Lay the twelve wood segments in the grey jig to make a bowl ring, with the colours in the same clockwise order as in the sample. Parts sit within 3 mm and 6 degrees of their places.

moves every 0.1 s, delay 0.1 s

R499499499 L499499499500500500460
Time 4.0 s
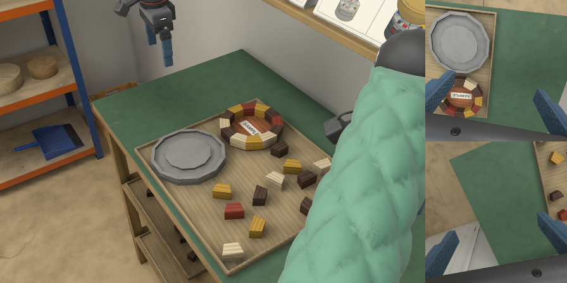C541 R560623360500600500459500591110e491587254 L467638495500600500459500591110e351602542

L502501496500499500460
L507505490500498500460
L517513480500495500460
L527522469500491500471
L535528461500487500500e550500487
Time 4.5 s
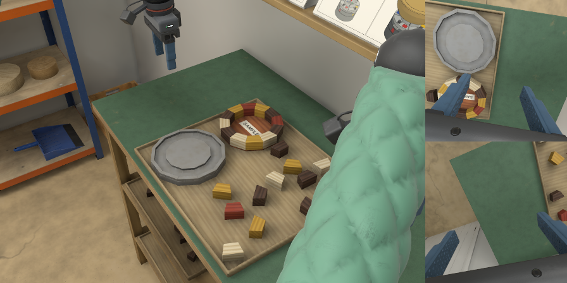C541 R560623360500600500459500591110e491587254 L474644488500600500452500588066e359602540

L538530458500485500500e553499484
L537529458500484499500e553501482
L537531458500482499500e555504480
L537530458500481499500e555507478
L537529459500481499500e555507475
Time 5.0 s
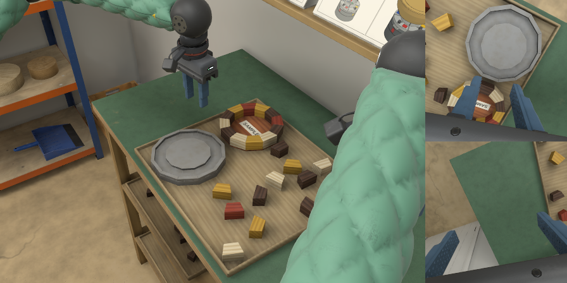C541 R560624360500600500459500591110e491587254 L493660466500600500428500570041e384601530

L537530459500481500500e554509473
L537530459500481499500e554511471
L537530459500482499500e553514469
L537530459500483499500e552514466
L537530459500485499500
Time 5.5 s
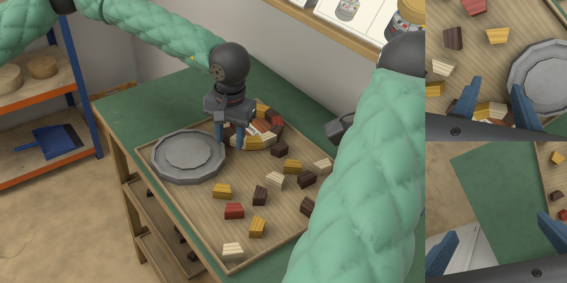C541 R560624359500600500459500591110e491587254 L511675446499600500411499545041e404604519

L536528461500487499500
L529523468499489499500
L520515479500493499500
L510507489500496499500
L503501495
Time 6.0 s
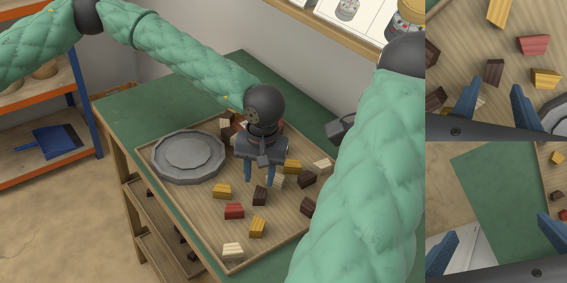C541 R560624360500600500459500591110e491587254 L526688430499600500404499528041e423610503

hold
hold
hold
hold
hold
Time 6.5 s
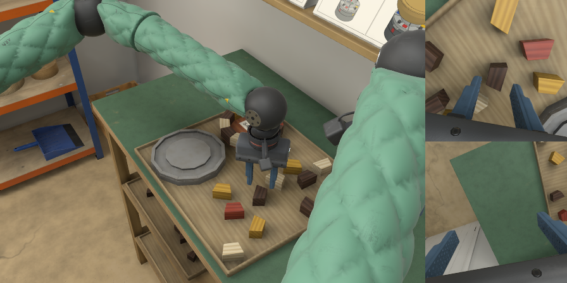C541 R560624359500600500459500591110e490587254 L526688429500600500404500527041e424610502

L497497501
hold
hold
hold
L499500501
L500508502500501500500
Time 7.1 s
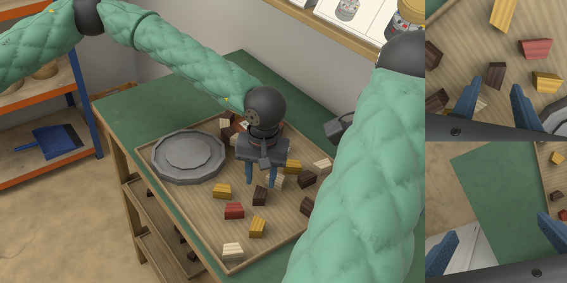C541 R560624360500600500459500591110e490587254 L526688429500600500404500527041e424610502

R498498501 L500516502
L499522502e508516496
L499521501e508514495
L499517501
L498511500
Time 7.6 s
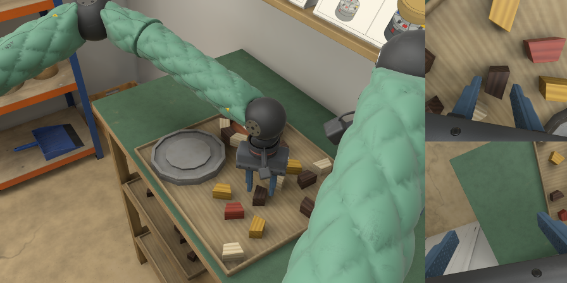C541 R560624360500600500459500591110e491587254 L526696430500600500404500528041e425614502

L498504500
hold
hold
L499499500
L499499500500501500460
hold
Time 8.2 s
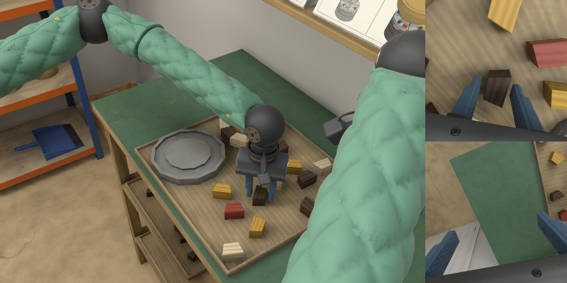C541 R560624360500600500459500591110e490587254 L526699430500600500404500528041e425616502

hold
hold
L498497501
L498488501
L497478501500499499500
L491470504500497500500
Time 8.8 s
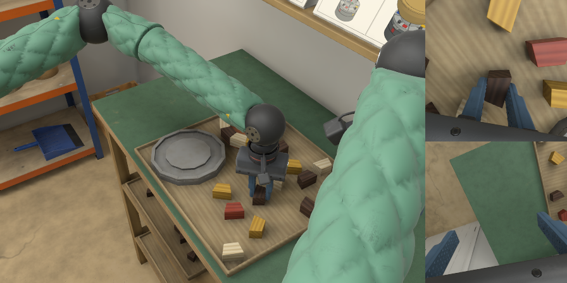C541 R560624360500600500459500591110e490587254 L526697430500600500404500529027e425614503

L480468509500493500500
L462475517499487500500
L445485524500480500500e462488531
L436491529500475500500e454489535
L436494529500473501500e453493533
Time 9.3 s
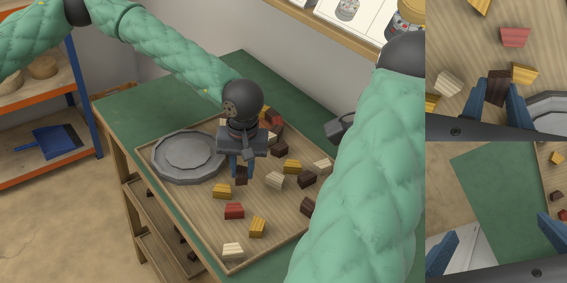C541 R560624360500600500459500591110e491587254 L512686436501600500401501511027e412607513

L435498529499471501500e451497532
L435501529500471501500
L436502528500473501500
L438502527500476501500
L451501521500483501500e460504518
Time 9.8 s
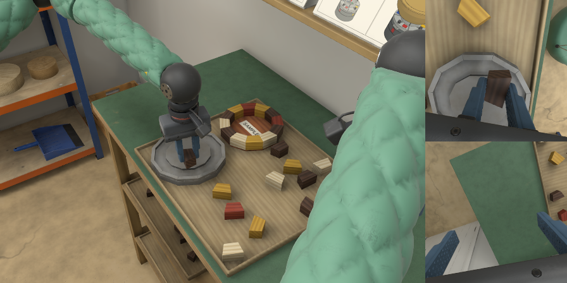C541 R560624360500600500459500591110e491587254 L477685453501600500409500459027e378604534

L468500514500491501500e476503510
L484500507500496501500e491503504
hold
L499499500
hold
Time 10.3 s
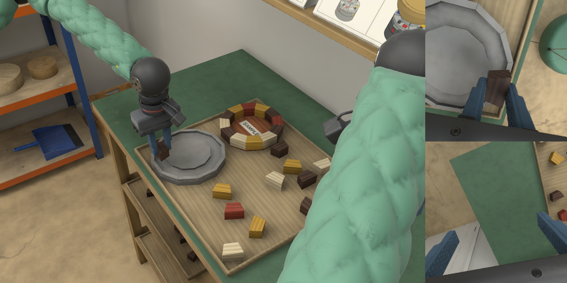C541 R560623360500600500459500591110e491587254 L466686458500600500415500448027e370604537

hold
hold
hold
hold
hold
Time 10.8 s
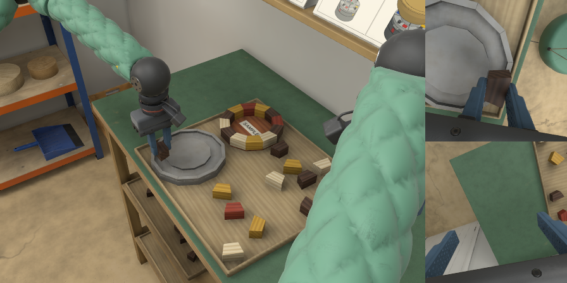C541 R560623360500600500459500591110e491587254 L466686459500600500415500448027e370604537

L499503499
L499508499
L499513499
L499514500
L499513500
L499510500
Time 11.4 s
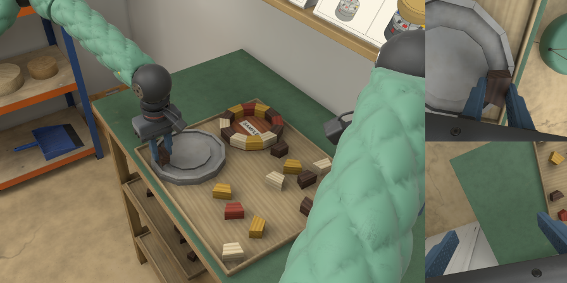C541 R560624360500600500459500591110e491587254 L466692458499600500415499448027e372607537

L499508500
L498506500
L498503500
hold
hold
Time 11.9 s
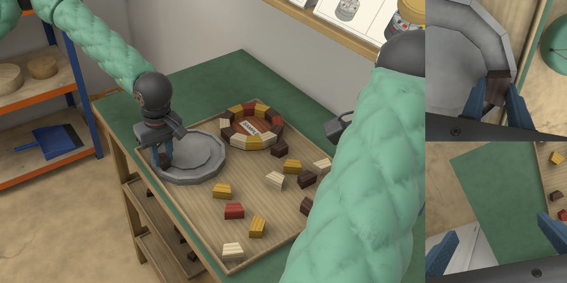C541 R560624360500600500459500591110e491587254 L466695458500600500415500448027e372608537

L499499500500500500515
hold
hold
hold
L499497500
L499490500e503495498
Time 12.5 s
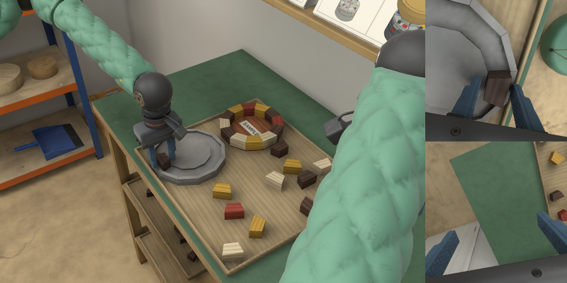C541 R560624360500600500459500591110e491587254 L466695458500600500415500448042e372609537

L501482500
L509478497500498499500
L520478495500497500500
L537487492500495500500
L552496490500493500500e550499478
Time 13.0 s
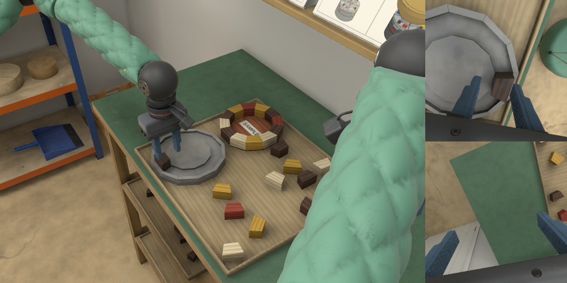C541 R559623360500600500459500591110e491587254 L474687456500600500417500444042e378604534

L559502488500491500500e556500473
L561502487500490500500
L561502487500490499500
L559501488500490499500
L560501488501489499500
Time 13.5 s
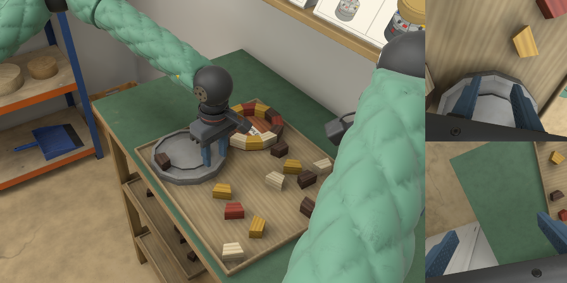C541 R560624360500600500459500591110e491587254 L503688450499600500426499432042e399604522

L561502488501490499500e552511462
L558502489500491499500e549512461
L553502490500493499500
L540501493500495499500
L526499495500497498500
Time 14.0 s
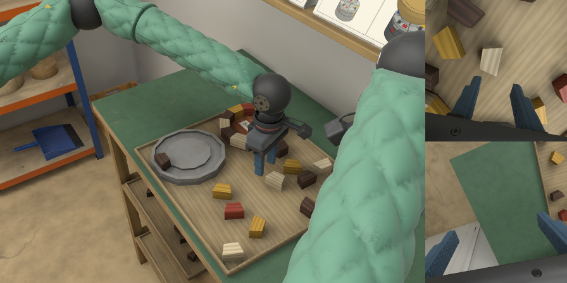C541 R560624360500600500459500591110e491587254 L532690443499600500438499422042e421607504

L511499499
hold
hold
L499499501
hold
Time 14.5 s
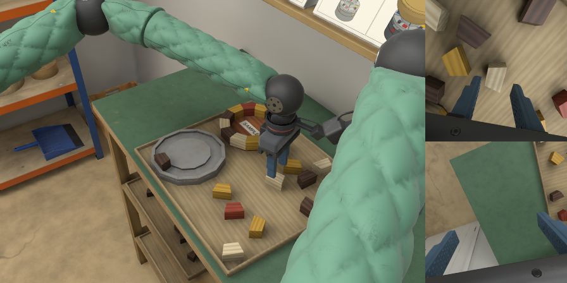C541 R560623360500600500459500591110e490587254 L537690442500600500439500420042e426609500

hold
L499499501
hold
hold
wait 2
L499506501
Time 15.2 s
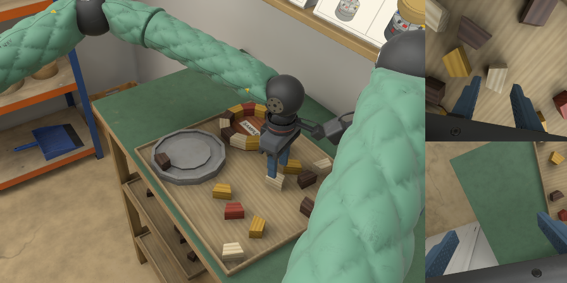C541 R560624360500600500459500591110e490587254 L537690442500600500439500420042e426609500

L499513501
L498518501
L498517500500500500500
L498513500
L499508500
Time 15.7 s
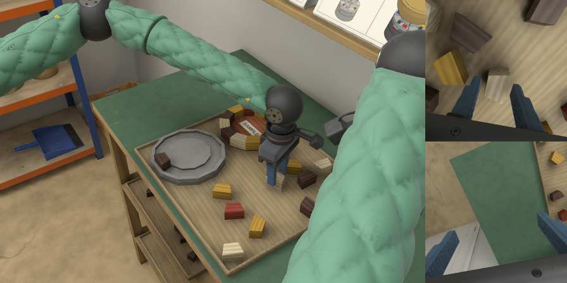C541 R560624360500600500459500591110e490587254 L537698442500600500439500421042e427612500

L499503501
L498500500
hold
hold
hold
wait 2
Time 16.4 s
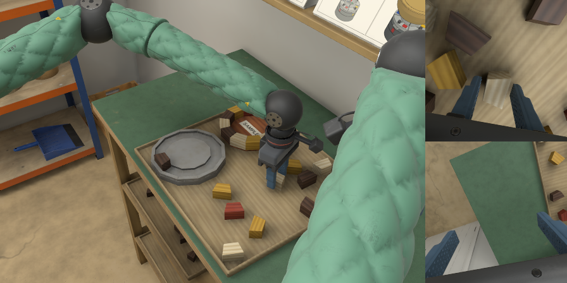C541 R560624360500600500459500591110e490587254 L537699442500600500439500420042e427614500

hold
hold
L498498500500500500460
L498498500500500500460
L499498501500500500460
L499498501500500500460
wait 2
L498493500
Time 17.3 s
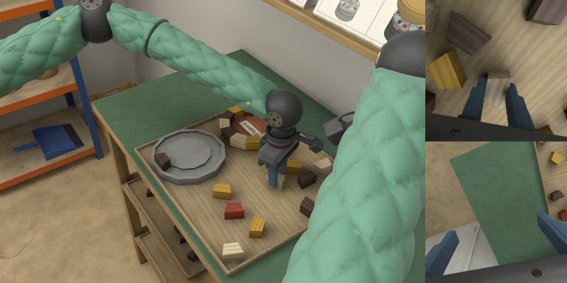C541 R560624360500600500459500591110e490587254 L537699442500600500439500420027e427614500

L498483500
L494474501
L487468502500499500500e496488501
L471473504500498500500e486485510
L452480505500497500500
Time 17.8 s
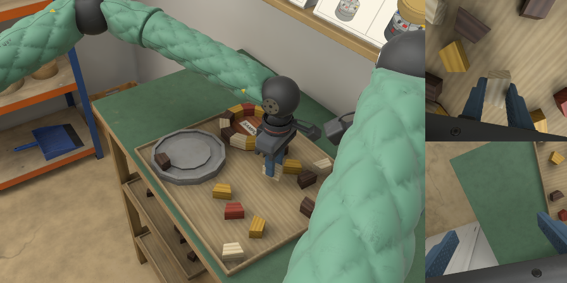C541 R560624360500600500459500591110e490587254 L532688443500600500440500420027e422606503

L437489507500496500500
L431492508500495500500
L430495508500494501500e459493530
L430500507499494501500e459496528
L431502507499495501500
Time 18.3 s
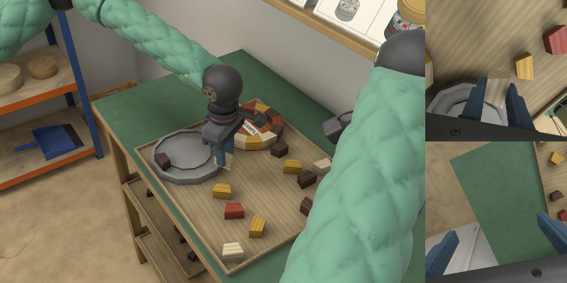C541 R560623360500600500459500591110e490587254 L502685447501600500447501415027e404600518

L432504507500495501500
L443503506500496501500
L458502505
L475501503500499501500e488502507
L489500501
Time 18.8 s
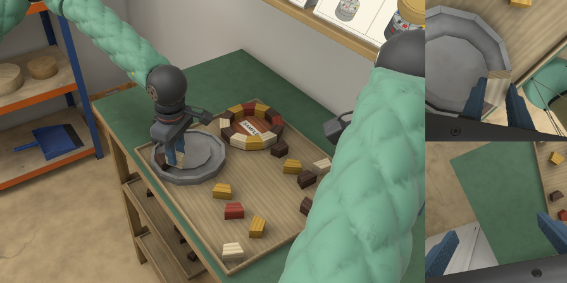C541 R560623360500600500459500591110e491587254 L475686451501600500452500412027e382600531

hold
hold
hold
L499502501
L498506501
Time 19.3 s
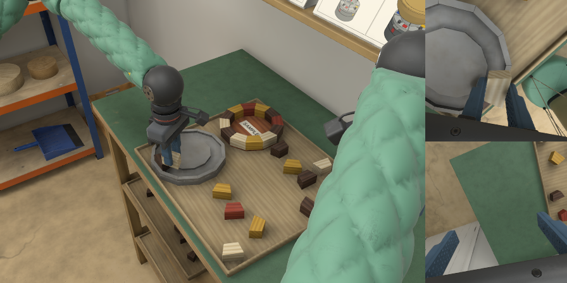C541 R560624360500600500459500591110e491587254 L473687451500600500453500412027e381599531

L498511502
L498514503
L498513503
L498510501
L498508500
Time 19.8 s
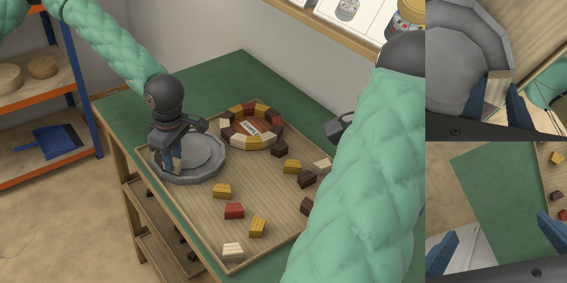C541 R560624360500600500459500591110e491587254 L473694452500600500453500412027e382603532

L498506500
L499503501
hold
hold
L499500500500500500515
hold
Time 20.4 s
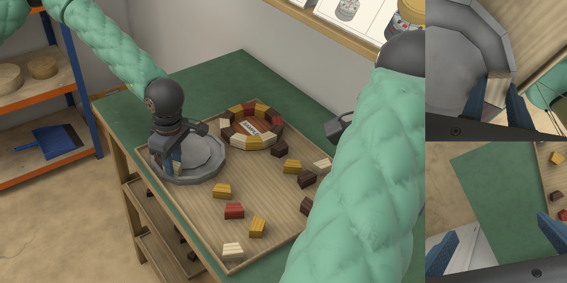C541 R560624360500600500459500591110e491587254 L473695452500600500452500412027e382604532

hold
hold
L499493500
L499485500e501494498
L504478501500499500500
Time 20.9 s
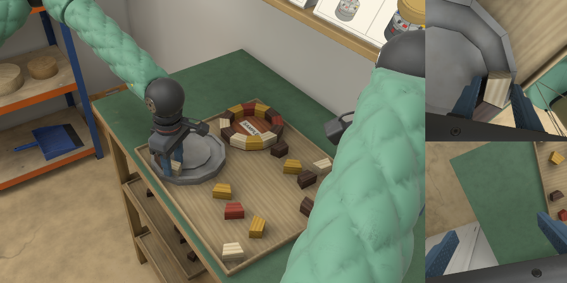C541 R560624360500600500459500591110e491587254 L473694452500600500452500412042e382604532

L515476501500498500500
L532481502500496500500
L549491502500494500500e538501481
L559500503500492500500e545504477
L564503503500491500500e549508474
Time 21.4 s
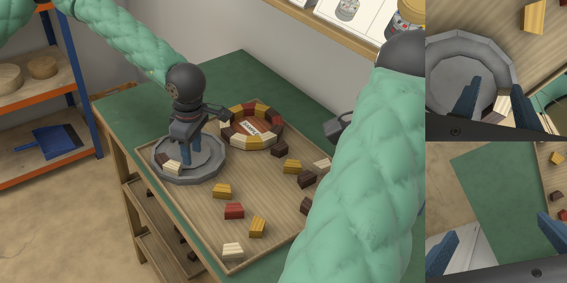C541 R560623360500600500459500591110e491587254 L489687452499600500458500409042e389600527

L563502504500491499500e548512473
R497497500 L563501504500491499500e549514470
L563502504500490499500e549516467
L562501504501490499500e549517464
L563502504501491499500e549519461
